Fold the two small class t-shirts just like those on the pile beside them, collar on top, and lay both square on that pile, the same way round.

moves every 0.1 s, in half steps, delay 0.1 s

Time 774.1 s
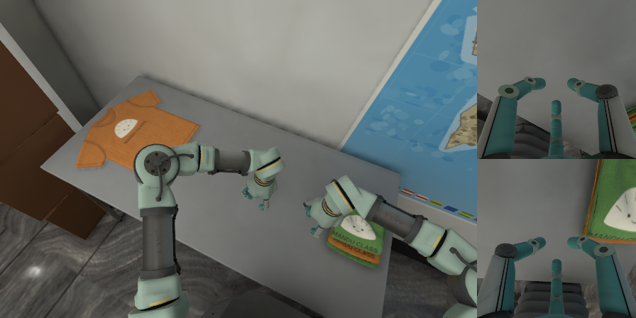C558 R566692314501600505562503422041t500471647i525514646m476514646e612619260 L521697336500600501566500575041t500529647i525486646m475485647e455619318

B501573500
B500575500
B501577500
B500578500
B501578500
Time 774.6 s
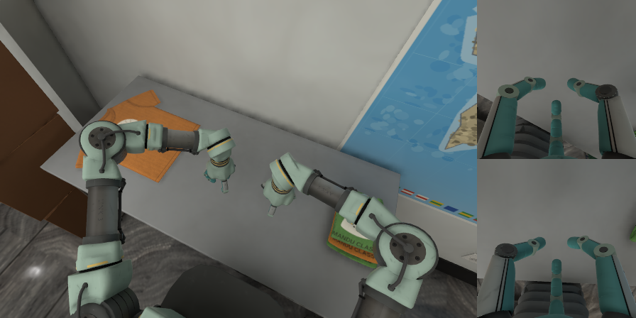C558 R533692330501600505562503422041t500471647i525514646m476514646e579619275 L488697351500600500566500575041t500529647i525486646m475485647e422619333

B500576500
B500575500
B500573500
B500571500
B500568500
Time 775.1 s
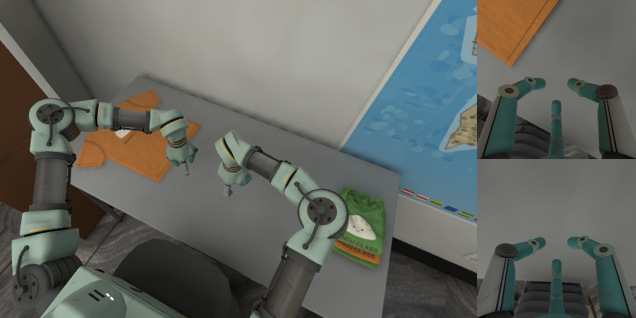C558 R498692346502600505562503422041t500471647i525514646m476514646e544619292 L453697368500600500566500575041t500529647i525486646m475485647e388619350

B500565500
B501561500
B501556500
B500551500
B500545500
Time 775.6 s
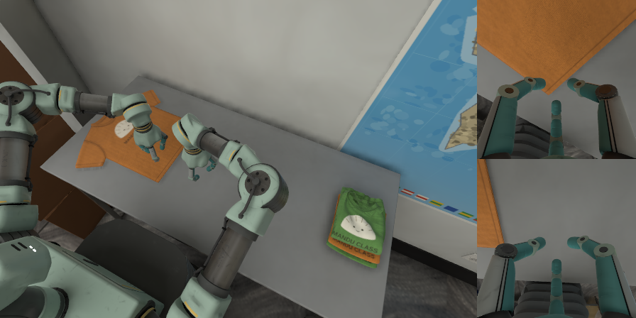C558 R470692360502600505562503422041t500471647i525514646m476514646e516619305 L424697381500600500566500575041t500529647i525486646m475485647e359619363

B500539500
B501533500
B500527500
B500520500
B500513500
